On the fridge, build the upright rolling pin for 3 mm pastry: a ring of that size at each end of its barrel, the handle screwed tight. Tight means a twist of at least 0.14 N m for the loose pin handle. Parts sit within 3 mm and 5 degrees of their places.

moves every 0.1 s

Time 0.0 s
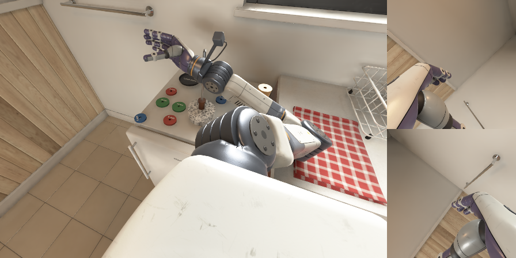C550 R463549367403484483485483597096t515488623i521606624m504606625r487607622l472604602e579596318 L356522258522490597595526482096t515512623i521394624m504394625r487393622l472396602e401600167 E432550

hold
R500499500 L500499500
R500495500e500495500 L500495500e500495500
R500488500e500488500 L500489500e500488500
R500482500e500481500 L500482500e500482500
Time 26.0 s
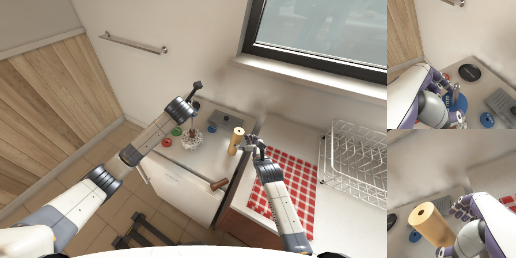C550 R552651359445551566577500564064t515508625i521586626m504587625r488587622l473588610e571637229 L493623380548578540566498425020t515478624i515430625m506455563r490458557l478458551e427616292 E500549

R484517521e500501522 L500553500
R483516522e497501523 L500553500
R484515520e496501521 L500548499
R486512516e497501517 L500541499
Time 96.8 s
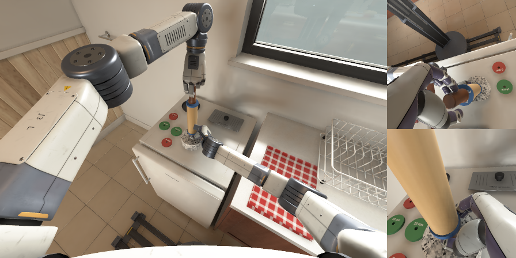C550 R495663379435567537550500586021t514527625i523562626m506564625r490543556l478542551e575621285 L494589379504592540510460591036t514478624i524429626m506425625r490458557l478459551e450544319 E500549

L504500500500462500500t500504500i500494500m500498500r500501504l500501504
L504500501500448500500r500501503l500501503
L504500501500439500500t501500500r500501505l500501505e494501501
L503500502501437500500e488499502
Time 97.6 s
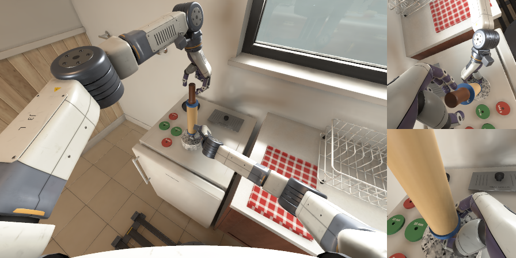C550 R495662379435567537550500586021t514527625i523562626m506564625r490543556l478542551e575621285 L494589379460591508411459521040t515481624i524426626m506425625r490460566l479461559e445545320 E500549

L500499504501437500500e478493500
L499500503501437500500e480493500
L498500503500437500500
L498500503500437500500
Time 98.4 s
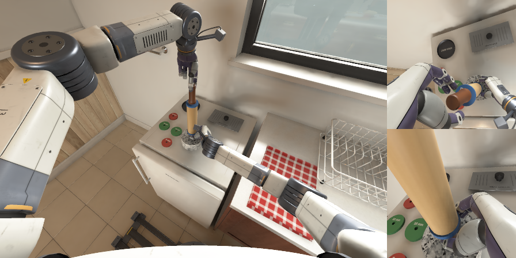C550 R495663379435567537550500586021t514527625i523562626m506564625r490543556l478542551e575621285 L494589380501591459502459409040t515481624i524426626m506425625r490460566l479461560e434539319 E500549

L497500500500437500500e505489498
L498500499500437500500
L498500498500437501500
L497500497500437501500e514497500
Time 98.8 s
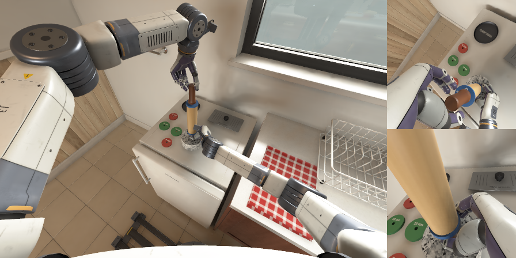C550 R495663379435567537550500586021t514527625i523562626m506564625r490543556l478542551e575621285 L493590380531591474571459442040t515481624i524426626m506425625r490460566l479461560e436536319 E500549

L499500497500438500500
L500500496500439500500
L500500497499448500500e515502500
L500500498499459501500
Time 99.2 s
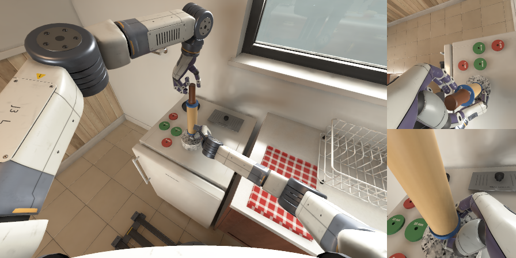C550 R495663379435567537550500586021t514527625i523562626m506564625r490543556l478542551e575621285 L493589380541591503591459508040t515481624i524426626m506425625r490460566l479461560e442536319 E500549

L500500499500476501500
hold
hold
hold
hold
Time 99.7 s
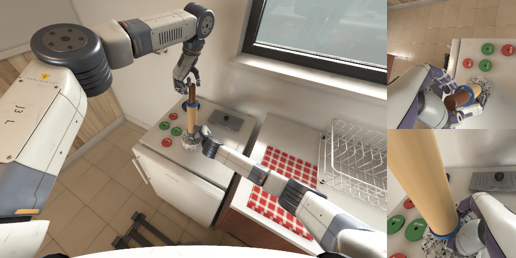C550 R495663379435567537550500586021t514527625i523562626m506564625r490543556l478542551e575621285 L493589379539592509589460521040t515481624i524426626m506425625r490460566l479461560e444536319 E500549

L501500500
L501500499
hold
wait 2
L501500500t500488500i500513500m501512500
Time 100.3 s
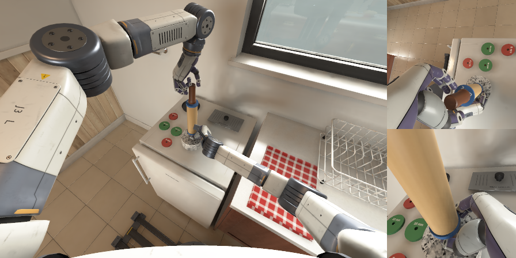C550 R495663379435567537550500586021t514527625i523562626m506564625r490543556l478542551e575621285 L494589379539592509589460521040t515480624i524426626m506425625r490460566l479461560e444536319 E500549

hold
Lt500489500i499509500m500512500
L501500500t500499499i499502499m500501499
Lt500493498i499503499m499503498r500500499l500500499
Lt501487496i499506498m500505497r500500497l500500497
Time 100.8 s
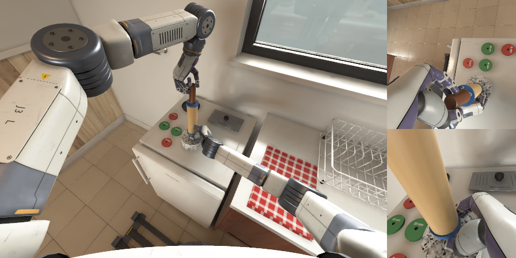C550 R495663379435567537550500586021t514527625i523562626m506564625r490543556l478542551e575621285 L494589379539592509589460521025t515474624i524435626m506433626r490460565l479461559e444536319 E500549

L501500500t501484496i499507498m500507497l501500497
L501500500500502499500t501486496m500508497r500500497
L501500500500510499500t501490498i499505499m500507498r500500497l501499497
L500500501500521499500
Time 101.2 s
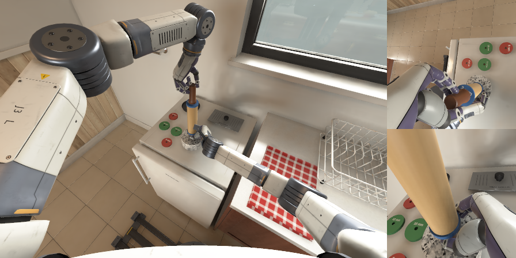C550 R495663379435567537550500586021t514527625i523562626m506564625r490543556l478542551e575621285 L494589379540592505591460513024t516474624i524436626m506433625r490460561l479461555e443536319 E500549

L500500503500538500500t500488497i499506498r500500497l500500498
L501500504500553499500t500486496i499507498m500508497r500500497l500500498e485496499
L502500504500561499500t500487497m500507498l500500498e484496499
L502500503500564499500t500489497i499505499r500499498l500499498e484499500
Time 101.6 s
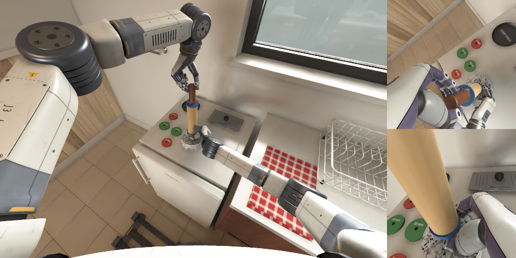C550 R495663379435567537550500586021t514527625i523562626m506564625r490543556l478542551e575621285 L494590379534591478577459451024t516474624i524436625m506433625r491460558l479460553e439535318 E500549

L504500503500564499500t500487497i499506499
L504500502500563499500t500486496m500508497r499499499l500499499
L504500501500563499500t500485496i499507498r499499499l500499499e491505501
L504500500500564499500
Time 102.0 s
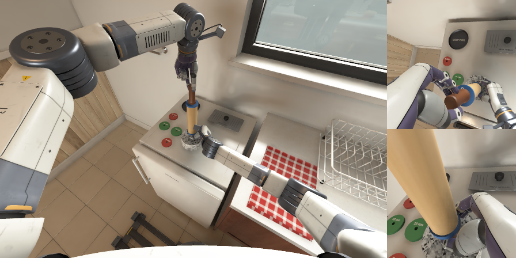C550 R495663379435567537550500586021t514527625i523562626m506564625r490543556l478542551e575621285 L494590379505591460512459410024t516474624i524436626m506433625r490459557l478459551e435537319 E500549

L504500499499564500500t499485496r500499499l500499499
L504500499499563500500r500498499
L504500498499563500500t499488497i499505499m500507498e508509502
L503500497499564499500t499489498e510507502
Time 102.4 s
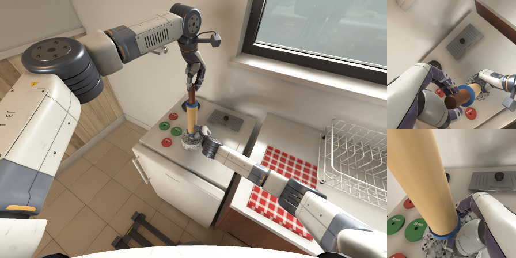C550 R495663379435567537550500586021t514527625i523562626m506564625r490543556l478542551e575621285 L495590379472591470440459432024t515474624i524436626m507433625r490457556l478458551e436541319 E500549

L502500496499564500500t499490498i499504499m500506498
L501500496499563500500
L501500497500553500500
L501500497500541500500
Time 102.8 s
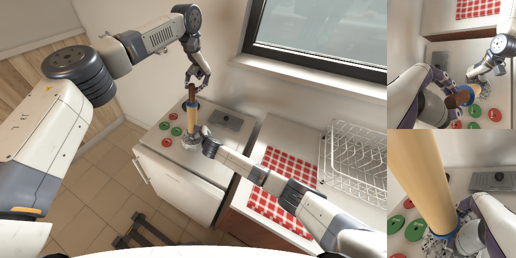C550 R495663379435567537550500586021t514527625i523562626m506564625r490543556l478542551e575621285 L495590379460591495409459488025t515474625i524436626m507433626r490457556l478458551e441544320 E500549

L500500498500524500500
hold
hold
hold
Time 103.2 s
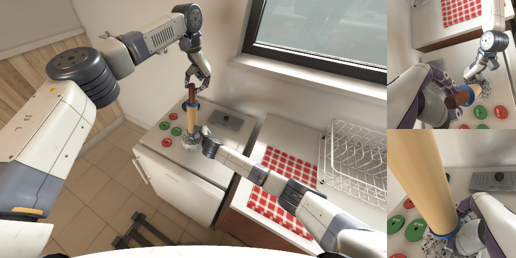C550 R495663379436567537550500586021t514527625i523562626m506564625r490543556l478542551e575621285 L495590379460592504409460508024t515474625i524436626m507433625r490457556l478458551e442545320 E500549

Rt501525492i499488496m500492497r500500501 L500500500499507501500t501483495i499508498m499510497r500500501l500500501
Rt503533487i498483494m500487495 L500500499500513501500t502474491i498513496m499514495
Rt503534486i498483493 L500500499500517500500t503468488i498516495m499517493
Ri497482493m499486495r500500499 L499500499500517501500r500500499
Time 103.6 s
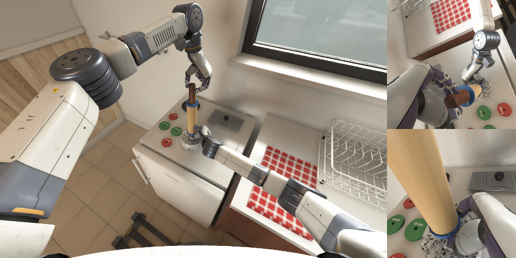C550 R495663379435567537550500586020t515528625i524562626m507563625r490543557l478542551e575621285 L495590379461592509411460521022t515472624i524437626m505433626r490457557l478458551e443546320 E500549

Rt502534486 L499500499500517501500t502469488
L500500499500517501500i497513495m500518492e507496499
L500500499500518501500l501500499
L499500499500518502500
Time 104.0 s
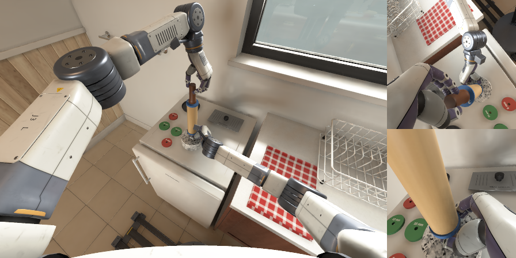C550 R495663379436567537550500586019t515528625i523562625m506563625r490543556l478542551e575621285 L495590379465592519419461544022t515472624i524438625m505432626r490457556l478458551e446545320 E500549

L499500499500517501500
L499500499501517501500
L499500499501517501500
L500500499501517502500
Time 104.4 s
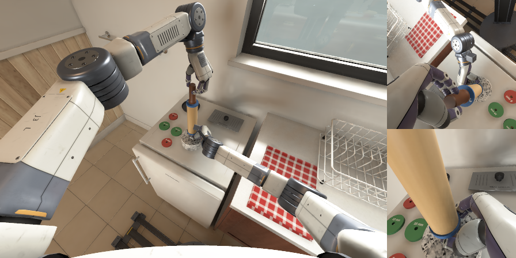C550 R495663379436567537550500586019t515528625i523562625m506563625r490543556l478542551e575621285 L494590379470592526430460559022t515472624i524438625m505432626r490457556l478458551e447545320 E500549

L500500499500517501500
L500500500500517501500
L499500500501517501500
L499500500501517501500
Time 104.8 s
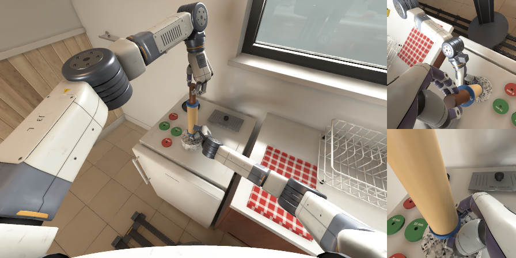C550 R495663379436567538550500586019t515528625i523562625m506563625r490543556l478542551e575621285 L494590379477592532446461574021t515471624i524437625m505432626r490457556l478458551e449545320 E500549

L499500499501518501500
L499500500501518501500
L500500500501517501500
L500500500501516501500
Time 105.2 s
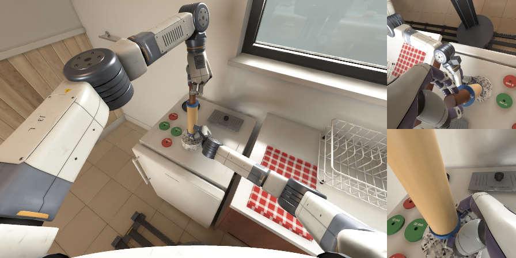C550 R495663379436567538551500586019t515528625i523562625m506563625r490543556l478542551e575621285 L494590379486592537467460586021t518471624i524437625m505433625r490457556l478458551e450546320 E500549

L500500500501511501500t498470488i498515495
hold
hold
hold
L500500500501503501500
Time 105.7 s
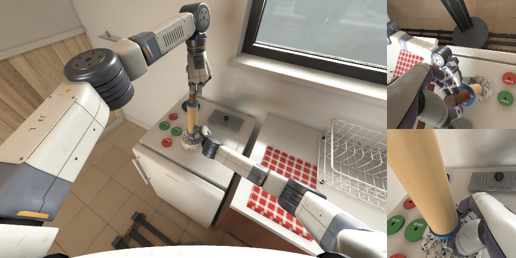C550 R495663380436567538551500586019t515528625i523562625m506563625r490543556l478542551e575621285 L494590379489592538473460588021t518471624i525438625m504433625r490457556l478458551e450546320 E500549

L500500500501505501500t496471488i497513495
L499500500501507501500
L499500500501507501500e501496500
Rt500534486i498483493
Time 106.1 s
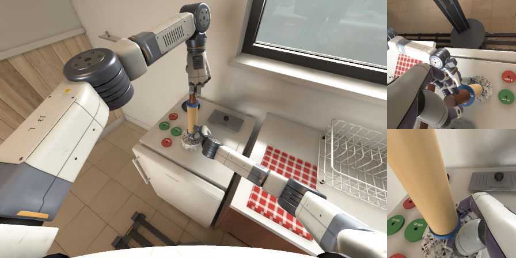C550 R495663379436567538551500586019t515527625i523562625m506562625r490543556l478542551e575621285 L494589379492592539479460589020t518471624i525438625m504433625r490457556l478458551e450545320 E500549

hold
Lt495471488i497513496m502518492
hold
hold
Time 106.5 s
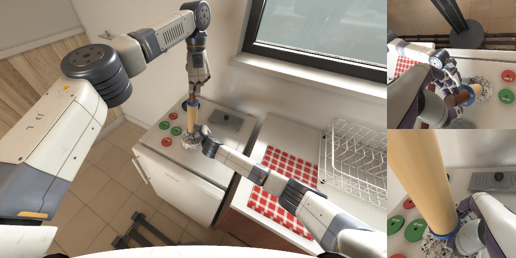C550 R495662379436567538551500586019t515527625i523561625m506562625r490543556l478542551e575621285 L494589379492592539480461590021t517471624i525438625m505433625r490457556l478458551e450543319 E500549

Rt499518495i499491498m500493498 Lt496485495i498507498m500510496
Rt500499500i500499500m500499500 Lt501500500i500500499m499501500
Rt500498500i500502500m500502500 Lt501502500i500498500m499498500
Rt500496500i500504500m500504500 Lt501504500i500496500m500496500
